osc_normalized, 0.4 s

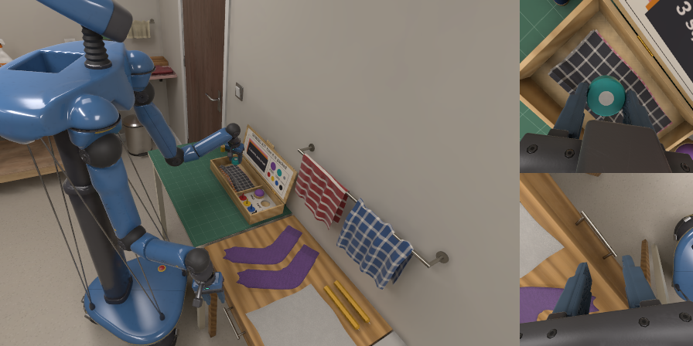R 439 -410 92, 26 0 -97, -97 1 -26, 40. L 491 428 115, 10 24 -96, 91 -41 0, 47. Base. Camera 468 -1004 1108, 9 79 -60, 99 -4 10

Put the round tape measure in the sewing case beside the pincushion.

[0.000, 0.000, 0.000, 0.000, 0.000, 0.000, 0.14, 0.274, -0.443, -0.001, 0.000, 0.000, 0.000, 0.13, 0.000, 0.000, 0.000]
